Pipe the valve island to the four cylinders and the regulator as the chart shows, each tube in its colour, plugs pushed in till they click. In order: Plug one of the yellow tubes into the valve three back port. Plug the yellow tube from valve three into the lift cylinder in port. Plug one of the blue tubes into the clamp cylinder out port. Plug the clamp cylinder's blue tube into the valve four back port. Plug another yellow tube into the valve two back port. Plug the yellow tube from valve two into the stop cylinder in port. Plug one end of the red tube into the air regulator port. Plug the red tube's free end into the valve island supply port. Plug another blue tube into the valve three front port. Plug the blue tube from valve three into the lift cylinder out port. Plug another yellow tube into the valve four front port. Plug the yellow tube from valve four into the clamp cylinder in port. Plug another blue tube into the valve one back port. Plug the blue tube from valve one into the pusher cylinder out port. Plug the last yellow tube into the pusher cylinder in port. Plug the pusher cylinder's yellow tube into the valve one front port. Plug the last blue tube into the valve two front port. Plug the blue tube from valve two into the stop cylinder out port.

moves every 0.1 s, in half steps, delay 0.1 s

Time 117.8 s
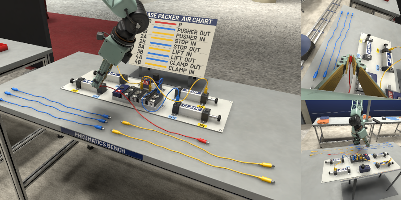C530 R452610485458587524528487595012e421461399

R542468498497486462500
R541470505497484462500
R537474515497484462500
R535478524498486463500
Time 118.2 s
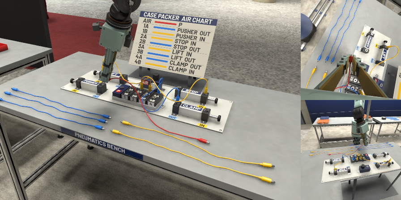C530 R461603485478596520513482598012e413452398

R528484534500486462500
R523488540498486460500
R519490545498486460500
R516492547501486460500
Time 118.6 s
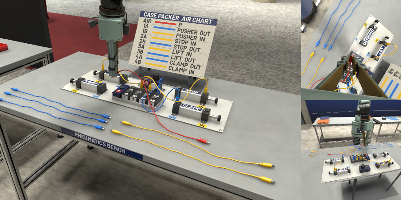C530 R467600492501598518497482598012e404449402

R513494550501486460500
R511496551500486462500
R511498553500486462500
R511500553503486462500
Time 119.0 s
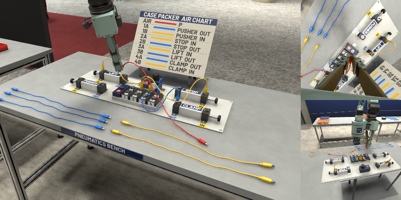C530 R470598502524595520482484597012e395448407

R511500551503486464500
R510502548501488466500
R515506546502488469500
R516510545500490470500
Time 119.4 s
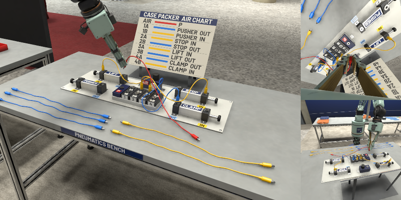C530 R473598513543587524469490595012e390451414

R520512543502490472500
R524518544503488470500
R532526543502488472500
R539534541502490474500
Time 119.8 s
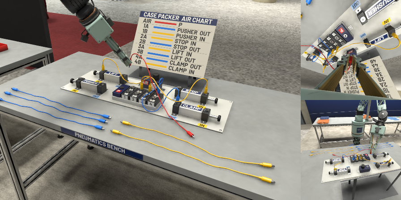C530 R478601521557577528460496592012e388458421

R545542536503494481500
R548544528504496490500
R546538524
R541532521
